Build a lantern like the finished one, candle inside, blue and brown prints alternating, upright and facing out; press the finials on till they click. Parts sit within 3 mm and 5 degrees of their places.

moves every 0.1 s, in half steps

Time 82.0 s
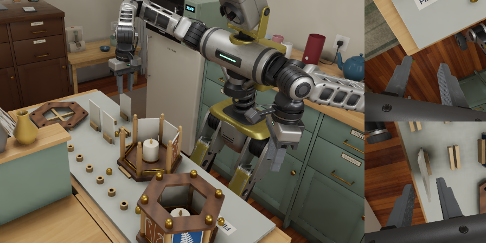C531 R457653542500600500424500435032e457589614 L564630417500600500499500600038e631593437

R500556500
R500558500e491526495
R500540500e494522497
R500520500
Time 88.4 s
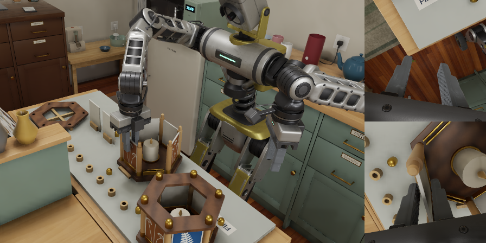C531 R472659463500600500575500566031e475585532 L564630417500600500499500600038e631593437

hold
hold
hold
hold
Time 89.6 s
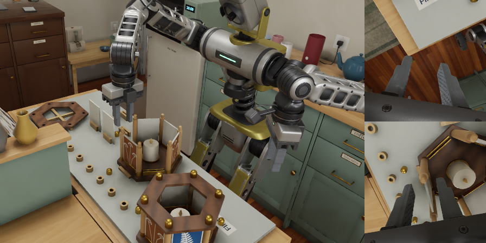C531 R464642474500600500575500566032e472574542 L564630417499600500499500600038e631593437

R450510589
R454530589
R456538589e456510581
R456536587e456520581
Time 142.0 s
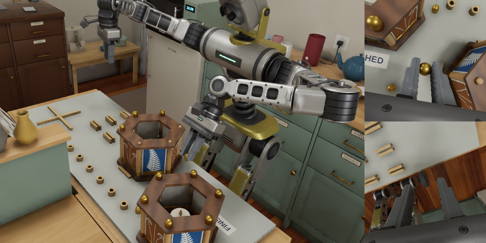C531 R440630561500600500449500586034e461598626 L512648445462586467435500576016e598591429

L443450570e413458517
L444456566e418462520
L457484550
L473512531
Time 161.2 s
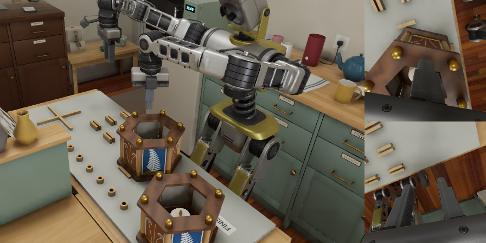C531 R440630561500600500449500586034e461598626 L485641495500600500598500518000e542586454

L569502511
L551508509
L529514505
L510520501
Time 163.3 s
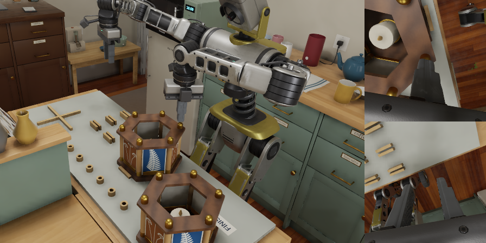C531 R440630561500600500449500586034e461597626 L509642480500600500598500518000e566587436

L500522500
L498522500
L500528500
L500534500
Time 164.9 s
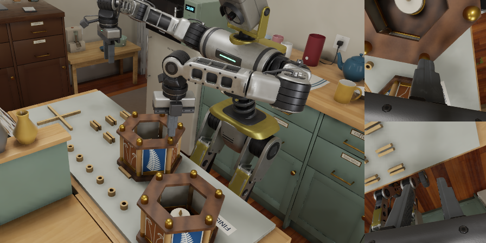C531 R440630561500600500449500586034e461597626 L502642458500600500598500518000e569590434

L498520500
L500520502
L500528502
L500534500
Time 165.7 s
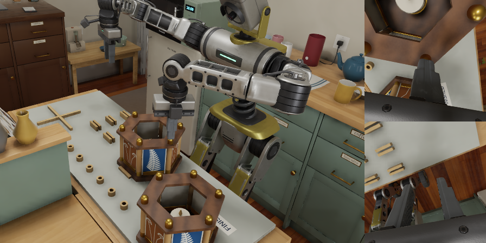C531 R440630561500600500449500586034e461597626 L502644458499600499598501518000e570591433

L496494500
L470484497
L439478492
L422486488
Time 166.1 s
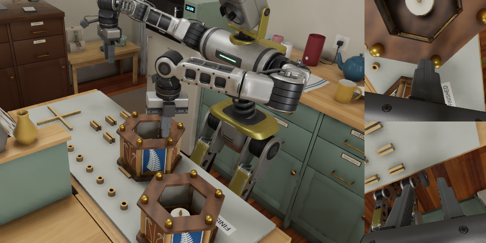C531 R440630561500600500449500586034e461597626 L495641457500600500598500518000e564590436

L418496484
L430504487
L447508491
L471514495
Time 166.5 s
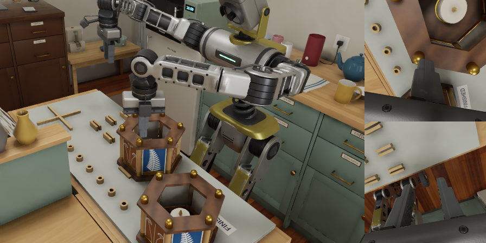C531 R440630561500600500449500586034e461597626 L481641454500600500598500518000e552591443

L490518497
L500522498
L500522500
L500528500
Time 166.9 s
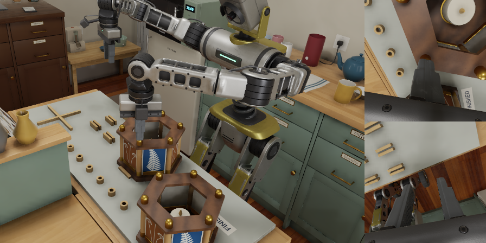C531 R440630561500600500449500586034e461597626 L480644454499600500598501518000e551592443

L500534500
L500536500
hold
hold
L500508500
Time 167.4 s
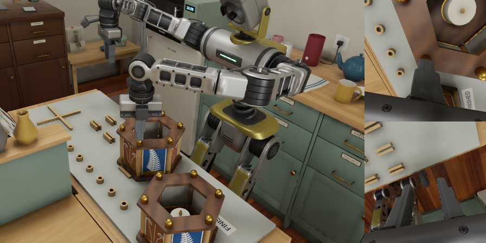C531 R440630561500600500449500586034e461597626 L480644454499600499598501518000e551593443

L504482500502500498521
L525458493
L551444489500500502525
L575458483e567470465
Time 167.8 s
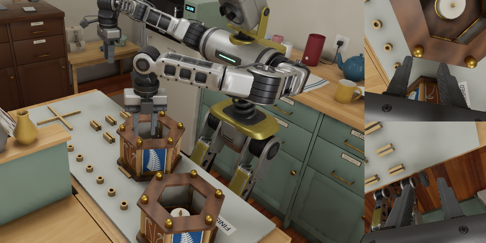C531 R440630561500600500449500586034e461597626 L485637453500600500598500518041e556589441

L586478479500500500519
L594486477
L596486477500500498519
L594486477
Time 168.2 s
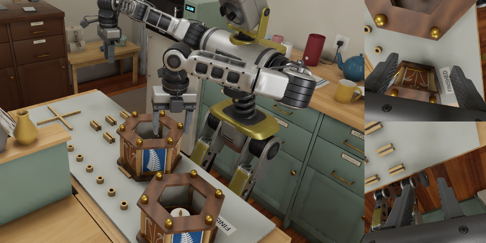C531 R440630561500600500449500586034e461597626 L504633448499600500598501518079e574587433

L594486477502500498520
L594488477
L592488479500500500511
L579488482
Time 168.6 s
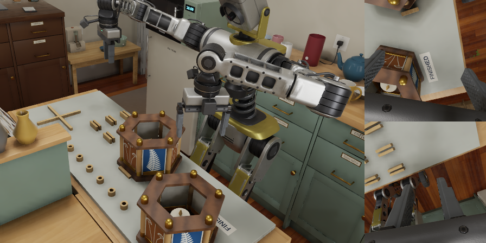C531 R440630561500600500449500586034e461597626 L524630444499600500598501518110e594589429

L561490486
L533496491
L512500497
hold
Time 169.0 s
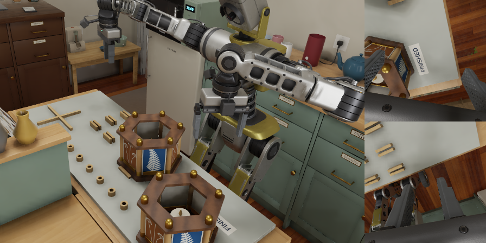C531 R440630561500600500449500586034e461597626 L532629442499600500598501518110e602590429

hold
hold
hold
hold
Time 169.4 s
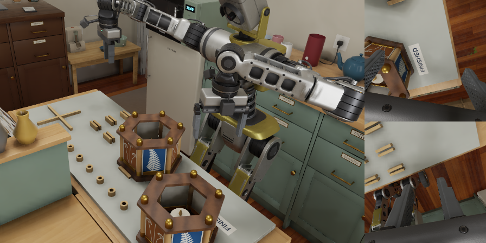C531 R440630561500600500449500586034e461597626 L532629442500600500598500518110e602590429

hold
hold
hold
hold
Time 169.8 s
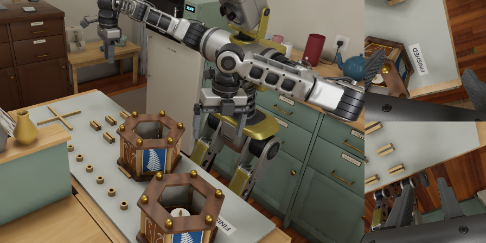C531 R440630561500600500449500586034e461597626 L532629442500600500598500518110e602590429

done
